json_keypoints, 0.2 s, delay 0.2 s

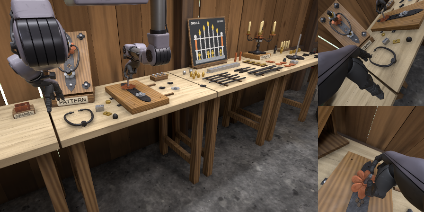R 448 -238 917, -2 23 -97, 99 -12 -5, 14, tips 15 26 109, 23 65 110, 5 44 67, -12 42 60, -27 39 55. L 160 220 973, 0 0 -100, -88 48 0, 96, tips 15 12 123, 26 -105 124, 5 -106 125, -16 -106 122, -40 -102 103. Base. Camera -742 254 1323, 77 -47 -43, -53 -85 -3
{"right": {"points": [451.0, -265.9, 1033.7, 431.4, -236.2, 917.9, 464.6, -240.3, 916.1], "thumb": [15.0, 26.1, 108.7], "index": [22.5, 65.1, 109.5], "middle": [5.0, 44.2, 67.4], "ring": [-11.6, 41.9, 59.7], "little": [-27.4, 39.1, 54.7]}, "left": {"points": [160.0, 219.9, 1093.5, 109.3, 247.7, 973.4, 211.1, 192.1, 973.6], "thumb": [15.0, 12.0, 123.1], "index": [25.9, -105.4, 124.4], "middle": [5.0, -106.2, 125.3], "ring": [-16.1, -106.3, 121.7], "little": [-39.7, -102.0, 103.2]}, "base": [0.0, 0.0, 0.000]}

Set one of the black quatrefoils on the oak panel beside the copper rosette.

{"right": {"points": [441.4, -299.6, 1062.3, 423.7, -269.6, 946.3, 456.3, -274.4, 944.8], "thumb": [15.1, 26.6, 108.5], "index": [22.2, 66.4, 109.3], "middle": [5.0, 43.4, 73.9], "ring": [-11.5, 40.4, 66.2], "little": [-26.7, 37.9, 58.6]}, "left": {"points": [159.9, 219.9, 1093.6, 109.2, 247.7, 973.5, 211.0, 192.1, 973.6]}, "base": [-0.1, -0.1, 0.000]}
